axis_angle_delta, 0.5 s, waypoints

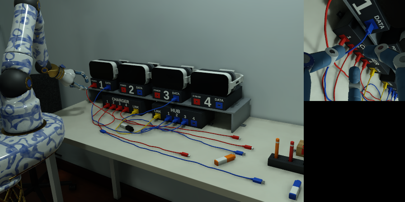R 552 202 168, 80 -15 -57, 13 -90 41, 31, tips 0 -23 147, 20 12 147, -20 12 147. Base. Camera -526 -1036 612, 76 56 -33, 58 -81 -6

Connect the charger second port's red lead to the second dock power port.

position: -1.0 -20.2 -0.7; rotation: -0.01 0.01 -1.00 20.4; thumb: 0.0 0.1 0.0; index: 0.0 -0.1 0.0; middle: 0.1 0.0 0.0
base: 0.0 0.0 0.0
